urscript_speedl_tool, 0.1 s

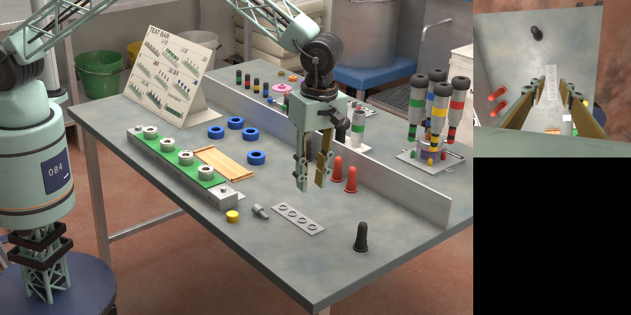R 189 790 1353, -2 100 2, -90 -1 -43, 42. Base. Camera 939, 0 47 88, 100 0 0

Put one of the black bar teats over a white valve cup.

speedl(in_tool([0.209, -0.114, 0.007, 0.00, 0.00, 0.00]), a=5)
rq_move(194)
set_base([0.000, 0.000, 0.00])
